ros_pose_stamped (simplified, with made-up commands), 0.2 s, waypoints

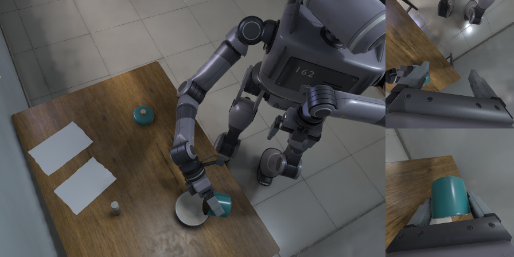R 587 -185 109, 36 70 -62, 62 31 72, 78. L 400 -54 318, 0 0 -100, 0 100 0, 94. Camera 920 -289 1146, -48 -4 -88, -30 95 12
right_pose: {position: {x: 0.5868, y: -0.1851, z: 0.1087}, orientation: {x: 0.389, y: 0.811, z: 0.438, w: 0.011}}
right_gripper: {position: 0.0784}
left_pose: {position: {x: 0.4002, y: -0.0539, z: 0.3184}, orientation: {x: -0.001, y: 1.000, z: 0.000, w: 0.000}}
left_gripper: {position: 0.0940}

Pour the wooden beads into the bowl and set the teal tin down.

right_pose: {position: {x: 0.5879, y: -0.1878, z: 0.1099}, orientation: {x: 0.393, y: 0.789, z: 0.472, w: -0.017}}
right_gripper: {position: 0.0687}
left_pose: {position: {x: 0.4001, y: -0.0539, z: 0.3185}, orientation: {x: -0.001, y: 1.000, z: 0.000, w: 0.000}}
